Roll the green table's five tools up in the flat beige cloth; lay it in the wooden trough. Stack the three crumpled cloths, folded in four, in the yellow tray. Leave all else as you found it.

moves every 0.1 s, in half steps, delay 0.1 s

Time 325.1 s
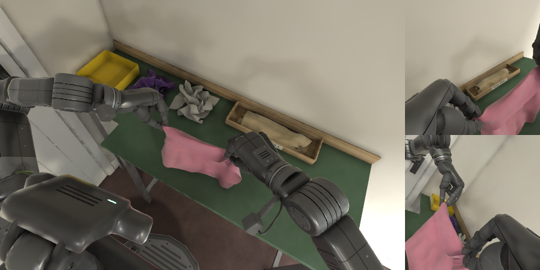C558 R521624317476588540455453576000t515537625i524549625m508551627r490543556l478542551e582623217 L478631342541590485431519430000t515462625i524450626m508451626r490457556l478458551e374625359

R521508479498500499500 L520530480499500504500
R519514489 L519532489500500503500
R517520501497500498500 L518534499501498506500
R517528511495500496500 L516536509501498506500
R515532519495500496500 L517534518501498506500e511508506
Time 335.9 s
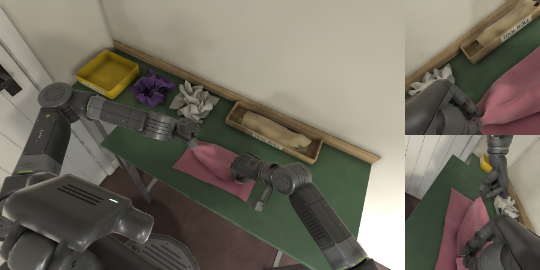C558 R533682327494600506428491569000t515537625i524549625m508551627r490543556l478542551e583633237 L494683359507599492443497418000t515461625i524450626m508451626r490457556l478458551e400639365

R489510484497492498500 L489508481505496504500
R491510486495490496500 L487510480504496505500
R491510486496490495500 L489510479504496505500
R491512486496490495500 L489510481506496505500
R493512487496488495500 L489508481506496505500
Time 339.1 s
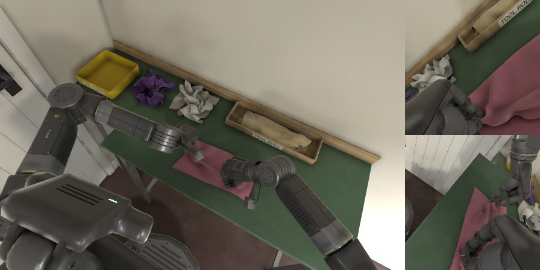C558 R527689325504600498416504555000t515537625i524549625m507551627r490543556l478542551e582633247 L493689357498600497448496415000t515461625i524451625m508451626r490457556l478458551e406640365

hold
L500502500
hold
hold
hold
R502498494502500501500 L495500494504500498500
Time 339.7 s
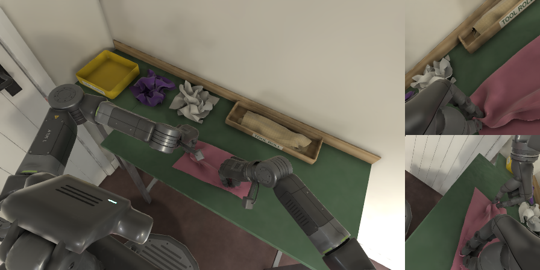C558 R526689325503600498416504555000t515537625i524549625m507551627r490543556l478542551e582633247 L493689357498600497448496415000t515461625i524451625m508451626r490457556l478458551e406640365

R506498489502500504500 L491500488505500496500
R509498482504500505500 L489500481508500496500
R510500477505500506500 L487502477509500494500
R509502479505500506500 L487504480509500494500
R505504486504500505500 L490506487505500496500
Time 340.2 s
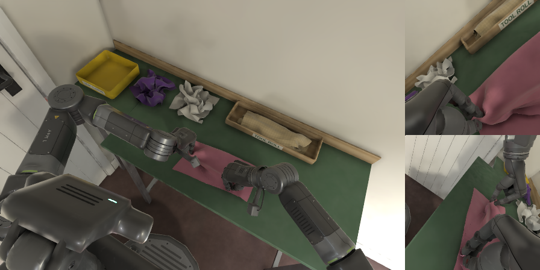C558 R528690322499600501417499555000t515537625i524549625m507551627r490543556l478542551e583635241 L491689354502600503448503415000t515461625i524451625m508451626r490457556l478458551e405641365

hold
hold
L497504498
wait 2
R501500498t501513495i499496498m499494496r500500501 L496504495t501486495i498504498m498505496r500500501l500500501
R504500495t501500498i500508501m500506498r500499504l500500502 L493504492t500501498i501489502m500492499r500502503
R504500495t500486500i502520501m500520499r500498508l501498504 L493504490t500517499i500478501m499482499r500501505l501502505
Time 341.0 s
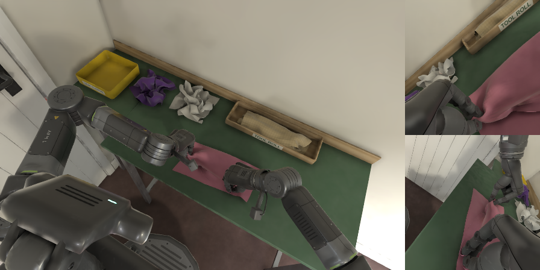C558 R529690321497600502417496555000t515538625i524550625m507551626r490543556l478542551e583636238 L491690353503600504448505415000t515461625i524450626m507451626r490457556l478458551e405642365

R504500495t500481500i500523500m499524500r500498505l501497507 L493504490t500523500i501476500m500478500r500502505l501503507
R504500495t500478500i499521499m499520500 L493502492t499523500i499478498m499478500r500501504
R504500495t500483500i498517498m499509500r500500502l500499504 L495500494t500512500i498483497r500500502l500501504
R504500495t500487500i499506500 L493500492t500508500i498492499r500500502
R504500495t500491500i500500501 L494500491t500506500i499500500r500500502
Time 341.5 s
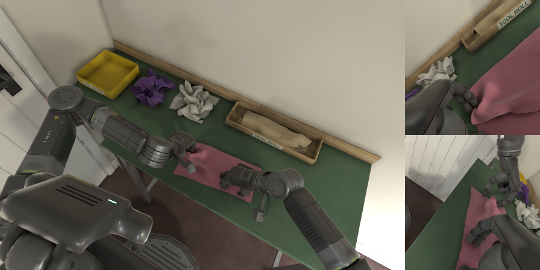C558 R531690320497600502417497555044t515517624i523578625m506576625r490541563l479539558e583636237 L490690352503600504448505415045t515482624i523420624m507424625r490459563l478461559e405642365

R504500495r500500502 L493500492499500502500t499505500i501504501
R504500495t500500501i501500500m500499500 L493500492r500500502e500494500
R504500495t500509500i500499499m500497499 L493500492e499494502
R504500495t501515499i500497499m500494498r500500497l501501498 L494500491t500497500m500501500
R504500495t501516498i499495499m500494498 L495500494t500491500i499502500m500503500r500500499l501499499
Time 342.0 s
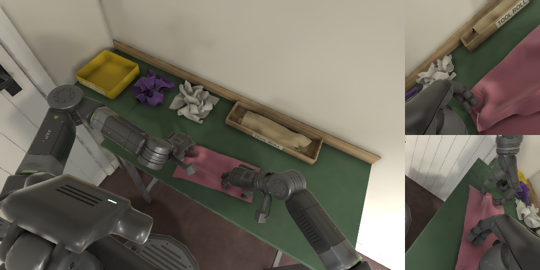C558 R532690319498600502417497555043t515517624i524576625m506574625r490541565l478539559e584637236 L489690350502600504448504415048t515485624i524423625m506423625r490459565l478461559e405641366

R502500497500500500500l501501497 L495500494t500488499i499504500m500505499r500500497l501500497
R502500497t500504500m500498500r500500497l500500498 L495500494498500499500
R502498497t500499501m500499501l500500498 L495500494t500495500i500503500m500503500r500500497l501500497
Rt499497501r500500497l500500498 Lt500499500m500502500r500500497l500500498
Ri501499501r499501498 Lt500501501l500499498
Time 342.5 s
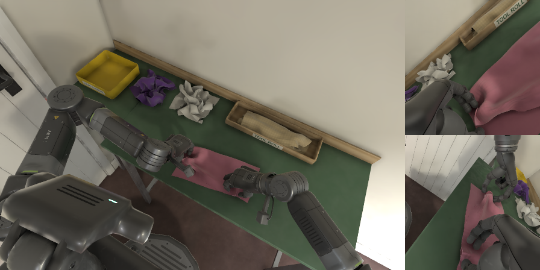C558 R533690318498600502417497555026t516530623i523572624m506569624r490541560l479540555e584637235 L488690348502600503448503415032t515474623i523426625m506428624r490459562l479461556e405642366

Rt499497501r499501500 Lm500501500r500499499
Rr500500502l500500501 Lt500502501i500501500l500499500
R498500499r500500503l500500502 Lr500500502l500500501
Rt500501500i500498500m500498500 L498500499499500502500l500500502
R498500499500500503500r500500501 L498498499494502505500t500503500m500500501
R498498499505500506500 L499494502486504509500t500504500m500499501r499500502l500500502
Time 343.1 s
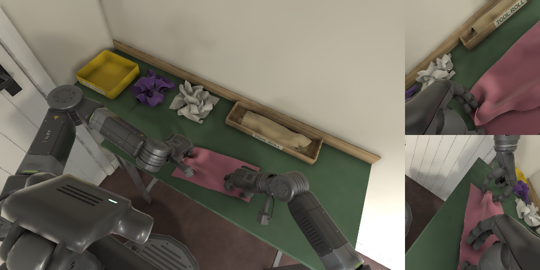C558 R533690318498600502417497555026t515528624i524571625m506568624r490541562l478540556e584637235 L488690348502600502448503415031t515474624i523427625m506429624r491459562l479460555e405641366

R498496499507500510500t500499500 L500490503479504514500t500504500
R500496497509500512500 L499488502475504516500r500500502l500500502
R500496497507500510500t500495501m500503501r500499503l501499503 L498490496479506514500m500499500r500500502
R500496497506500509500t500495501 L494492491484506511500r500500502
R500496497t500494501r500499503 L489494484491506506500l500500501
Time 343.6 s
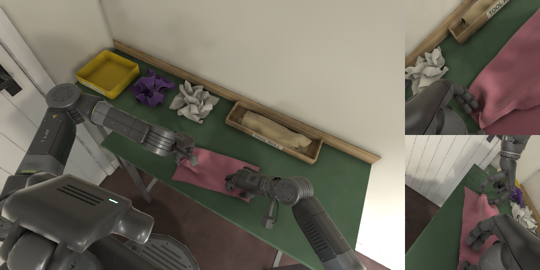C558 R533690318489599507417487555027t515527624i524570625m506568625r490540563l479539558e584639230 L487689347489598485445481418036t515479624i523428625m506428625r490459565l478460558e405640366

R502498497502500504500r500500502l500500501 L487496480496504502500r500501501
R504498495 L487498477497504500500
R504500495502500501500t500497501 L489500479497504500500l501501501e498494499
R502500497502500501500 L487500480499504502500
R502500497 L489498479499506502500
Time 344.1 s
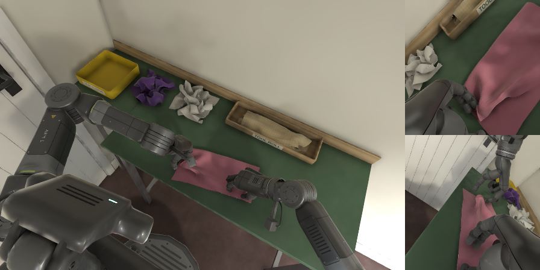C558 R534689318487599509418484554030t515524624i524570625m506570625r490540566l479539559e584640229 L485688343487597481443477421036t515479624i523428625m506427625r490460566l479461560e404639366

R504500498502500501500 L487498477
R505500496 L489498479496504502500
L489498479
R501500496 L489498479499502502500
R501500496t499497500 L487498477499504502500
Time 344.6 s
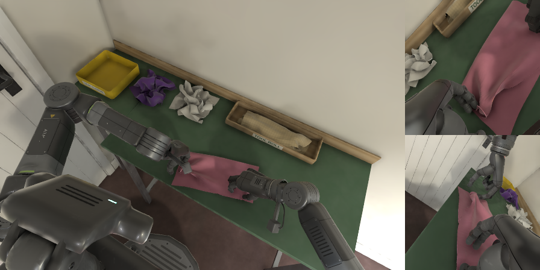C558 R535689317486599510418483554030t515524625i524570625m506570625r490540566l479539559e584640228 L482688338485597480440475424036t515479624i523428625m506427625r490460566l479461560e404639366

R501500496 L489498479
R502500497 L490498480499502502500
L492498481499502502500
R501500498 L493498487
R500500497 L494498491
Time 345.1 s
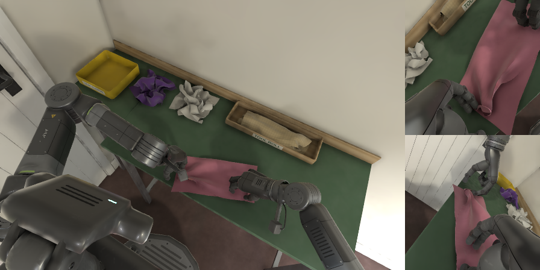C558 R536689317486599510418483554031t515524624i524570625m506570625r490540566l479539559e584640227 L480688333483596480439473425036t515479624i523428625m506427625r490460566l479461560e405639366

L496498495497500500500
Rt500498500
L498498499500500500500
hold
Rt501495500i500502500m500502500 Lt500502500i500498500m500498500
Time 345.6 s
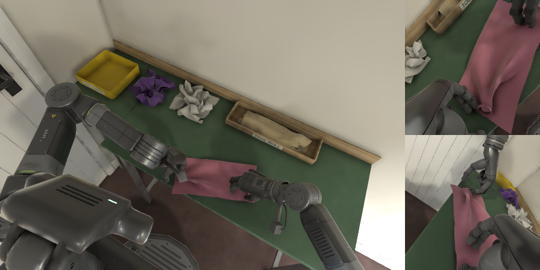C558 R536689316486599510418483554030t515524624i524570625m506570625r490540566l479539559e584640227 L479688331483596479439472426036t515479624i523428625m506427625r490460566l479461560e405639366

R498486499500502500500t501494500i500503500m500503500e500488500 L500486503501504498500t500505500i500495500m500495500
R501468498498504499500 L502472507504508495500
R509450502498508496500 L510462507506514492500
R518442503496512495500t500501500 L516460505509522492500
R527448508496516495500t500502500 L526468502507528490500
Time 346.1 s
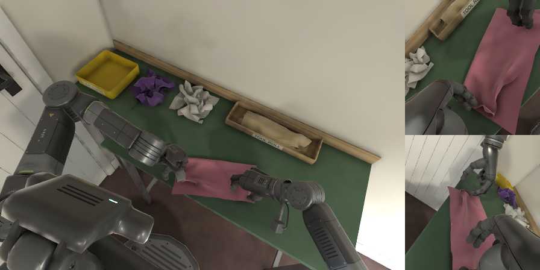C558 R538683317488599509420485557039t515518624i524572625m506572625r490540566l479539559e584636226 L481683333485597483433477430046t515483624i523423625m506423625r490460566l479461560e404636366

R533458510497518498500t500503500 L534482498506532492500
R534468511497520498500 L538490496504532491500
R536470510498520496500 L539492495504534491500e513500500
R536470510498520496500 L536492495504534491500
R534468511498518496500 L535492494504534491500
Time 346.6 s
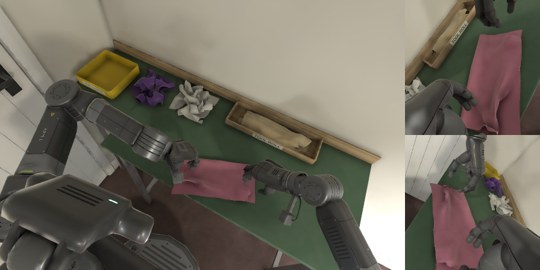C558 R547674319492599508430489570036t516521624i524573625m506572625r490540566l479539559e584633224 L491679333488599492414485451046t515483624i523423625m506422625r490460566l479461560e407636366

R534468511497518498500 L538492494504532491500
R534470511497520498500 L538492494504532491500
R535472514497522498500 L540498493504532491500
R535472514495524496500e498480509 L544506491502534491500
R532472514494524495500 L547514491502534491500
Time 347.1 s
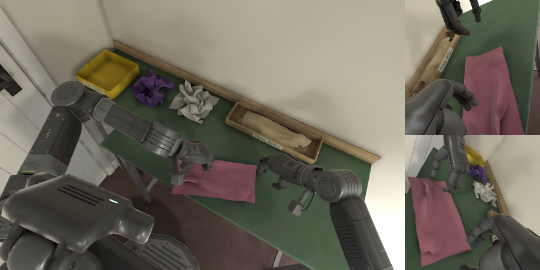C558 R556667322495600506442492581036t516521624i524573625m506572625r490540566l479539559e583631225 L500678332493600498404493474046t515483624i523423625m506422625r490460566l479461560e411637365

R532472514494524495500 L547516491500534493500
R529476515494524495500 L544516491500532493500
R529476515494522495500 L542514492500530493500
R521482511495518496500 L533510493500524493500
R515486507497512498500 L522506494501516496500
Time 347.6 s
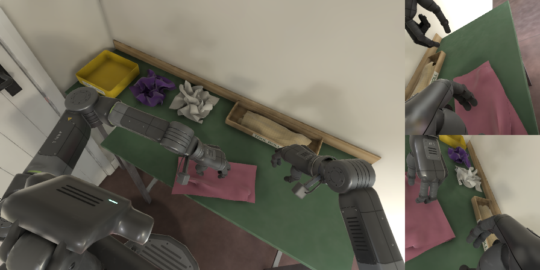C558 R565661326499600501461499592036t516521624i524573625m506572625r490540566l479539559e583626228 L514683330499600500400499505046t515483624i523423625m506422625r490460566l479461560e419643364

R505492504498506499500 L510502497500508497500
hold
R497496500
hold
L498498499
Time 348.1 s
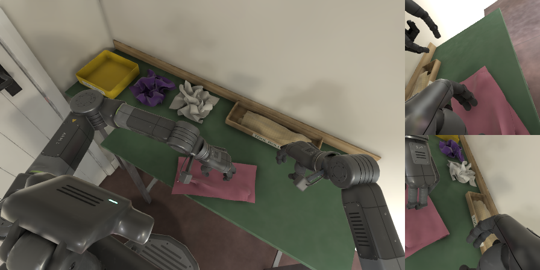C558 R567660327500600500464500593036t516521624i524573625m506572625r490540566l479539559e583626229 L516683329501600500401501510046t515483624i523423625m506422625r490460566l479461560e420644364

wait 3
R496498499
hold
R497498500
hold
hold
L497502500
L497510500
L497518500
L498522499
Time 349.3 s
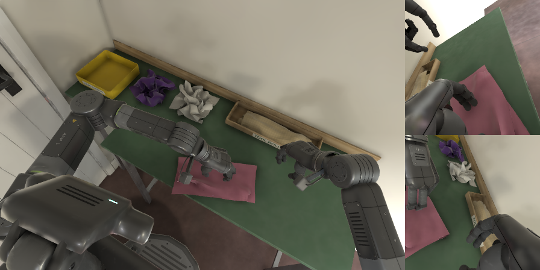C558 R566660327500600500464500593036t516521624i524573625m506572625r490540566l479539559e583626229 L516685329500600500401500510046t515483624i523423625m506422625r490460566l479461560e420645364

L498524499e497508500
L497524498
L496516499
L497510500
hold
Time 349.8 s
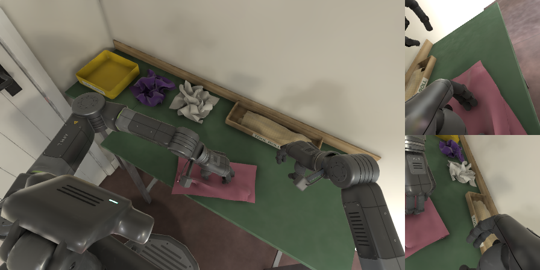C558 R566660327500600500464500593036t516521624i524573625m506572625r490540566l479539559e583626229 L516690329501600500401501511046t515484624i523423625m506423625r490460566l479461560e419647364

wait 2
Lt500497500i500502500m500503500
Lt500494500i500504500m500505500
hold
Li500504500m500505500
Lt500496500i500504500m500505500
